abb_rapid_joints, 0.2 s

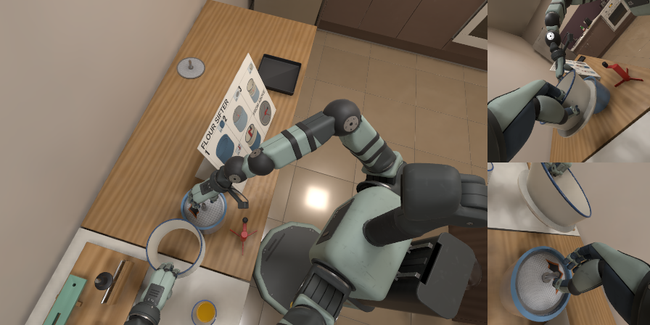R joints 135 -9 62 82 29 -19 -33, 475 184 156, 1 2 -100, 60 80 2, 31, tips 13 17 105, 18 61 106, 4 61 105, -10 62 102. L joints 169 45 -39 88 -73 -63 -51, 399 386 201, 13 -34 -93, -34 87 -36, 0, tips 14 -35 104, 17 -45 106, 2 -42 103, -10 -42 101. Torso joints 679. Base. Camera 275 319 957, 21 -36 -91, -79 -61 5
T_ROB_R: MoveAbsJ [134.8,-8.6,61.7,82.5,29.4,-18.6,-32.8], vmax, fine, tool0;
T_ROB_R: g_MoveTo 31.2;
T_ROB_R: Set_thumb [12.8,17.2,104.7];
T_ROB_R: Set_index [17.8,61.0,105.6];
T_ROB_R: Set_middle [3.6,61.0,105.5];
T_ROB_R: Set_ring [-10.4,62.1,102.4];
T_ROB_L: MoveAbsJ [168.6,45.0,-38.6,87.5,-72.7,-62.5,-51.0], vmax, fine, tool0;
T_ROB_L: g_MoveTo 0.0;
T_ROB_L: Set_thumb [14.0,-34.7,103.8];
T_ROB_L: Set_index [17.5,-45.0,105.7];
T_ROB_L: Set_middle [1.6,-41.7,103.4];
T_ROB_L: Set_ring [-10.3,-41.6,101.4];
Set_torso [679.0];
Set_base [0.0,0.0,0.0];

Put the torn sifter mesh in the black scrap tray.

T_ROB_R: MoveAbsJ [134.2,-9.1,61.1,81.7,29.2,-17.9,-32.8], vmax, fine, tool0;
T_ROB_R: Set_thumb [12.6,17.9,105.0];
T_ROB_R: Set_middle [3.6,61.0,105.0];
T_ROB_R: Set_ring [-10.4,62.4,102.4];
T_ROB_L: MoveAbsJ [168.8,45.0,-38.6,87.6,-72.8,-62.5,-51.0], vmax, fine, tool0;
T_ROB_L: Set_thumb [14.8,-67.7,83.3];
T_ROB_L: Set_index [15.5,-21.0,92.6];
T_ROB_L: Set_middle [3.7,-34.3,99.3];
T_ROB_L: Set_ring [-9.7,-36.9,98.9];
